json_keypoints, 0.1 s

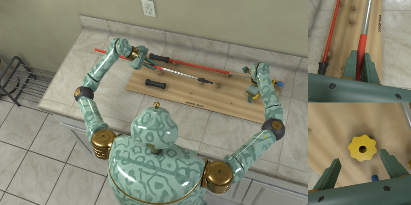R 606 -307 50, 0 -1 -100, 93 -37 0, 78. L 555 201 196, 13 -69 -71, -96 8 -25, 13. Base. Camera -293 -273 1523, 42 26 -87, 32 -94 -13
{"right": {"points": [606.5, -306.1, 169.7, 560.3, -289.1, 49.7, 651.6, -325.7, 49.7]}, "left": {"points": [539.6, 284.2, 281.6, 539.3, 202.7, 192.0, 570.7, 200.0, 200.2]}, "base": [0.0, 0.0, 0.000]}

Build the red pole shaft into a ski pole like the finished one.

{"right": {"points": [617.8, -297.6, 153.1, 572.0, -280.7, 32.9, 663.4, -317.3, 33.2]}, "left": {"points": [539.4, 284.2, 281.9, 545.2, 202.1, 194.0, 564.4, 200.5, 199.0]}}
